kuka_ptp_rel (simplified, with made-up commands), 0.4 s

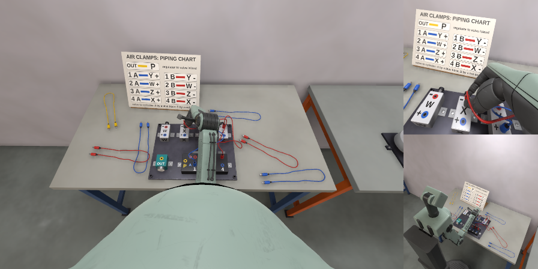R joints 3 10 105 18 -74 19, 659 78 87, 9 47 -88, 98 -18 1, 1, tips 18 40 150, 22 67 151, 8 54 76, -13 52 67. Torso joints 702. Base. Head 0 56. Camera 101 0 811, 56 0 -83, 0 -100 0

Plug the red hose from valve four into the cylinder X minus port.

PTP_REL {A1 0.02, A2 -0.14, A3 -0.43, A4 0.07, A5 0.54, A6 -0.20}
GRIP(0.0)
